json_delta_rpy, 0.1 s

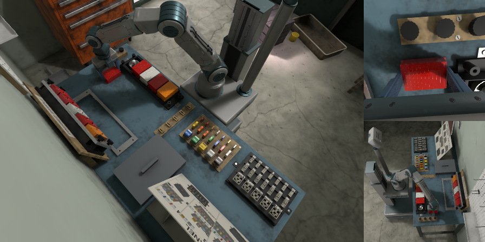R 438 -369 26, -1 0 -100, -100 -3 1, 83. Base. Camera 713 377 873, -36 -30 -88, -71 70 5

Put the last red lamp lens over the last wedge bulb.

{"arm": {"position": {"x": 0.0, "y": 0.0, "z": 6.8}, "grip": 0.64}}
